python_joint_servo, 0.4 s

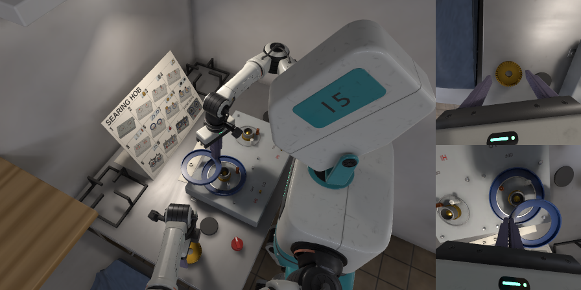R joints 90 43 -88 115 -89 92 -79, 403 -159 115, 1 1 -100, 48 88 1, 3. L joints 102 42 -115 119 -90 71 -98, 381 166 45, -1 0 -100, 13 -99 0, 93. Torso joints 384. Base. Camera 184 416 1032, 20 -55 -81, -94 -33 -1
right.servo_j([1.579, 0.758, -1.529, 2.015, -1.553, 1.603, -1.387])
right.gripper.move(0.003)
left.servo_j([1.782, 0.732, -2.005, 2.074, -1.565, 1.244, -1.709])
left.gripper.move(0.093)
torso.move(0.384)
base.move(0.000, 0.000, 0.000)

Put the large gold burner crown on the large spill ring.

right.servo_j([1.591, 1.110, -1.477, 2.202, -1.497, 1.652, -1.575])
right.gripper.move(0.000)
left.servo_j([1.783, 0.731, -2.005, 2.075, -1.566, 1.245, -1.707])
